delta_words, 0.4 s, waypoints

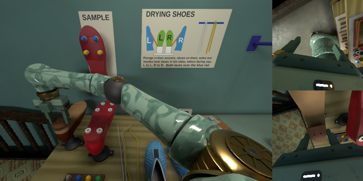R -344 322 367, 1 100 0, 100 -1 1, 58. L -253 543 -131, 0 100 0, 57 0 82, 110. Base. Head -55 25. Camera 1267, 0 42 91, 100 0 0

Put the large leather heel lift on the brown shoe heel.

R right 1 down 11 away 1 close 10 L right 0 B500500500
